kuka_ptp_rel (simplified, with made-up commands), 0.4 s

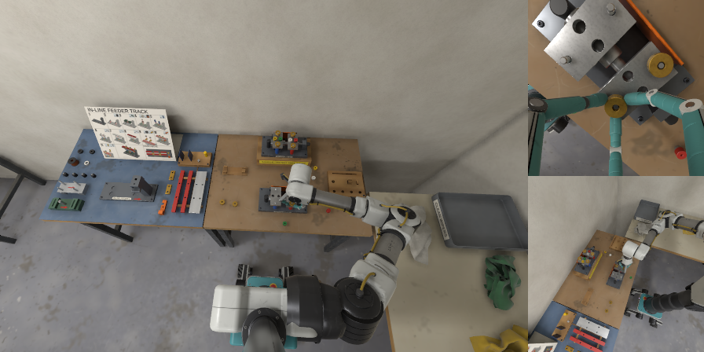R joints 58 43 -82 123 62 -91 153, 449 -115 96, 0 0 -100, 27 -96 0, 23, tips 0 -18 199, 15 9 199, -15 9 199. Torso joints 487. Base. Camera 40 -4 1173, 45 3 -89, 5 -100 0

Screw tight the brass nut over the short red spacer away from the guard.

PTP_REL {A1 4.68, A2 0.65, A3 -5.35, A4 0.12, A5 1.71, A6 3.45, A7 -39.16}
GRIP(29.0)
SET_thumb({thumb_x 0.0, thumb_y -6.1, thumb_z 1.2})
SET_index({index_x 6.4, index_y 4.0, index_z 1.4})
SET_middle({middle_x -7.7, middle_y 3.7, middle_z 1.4})
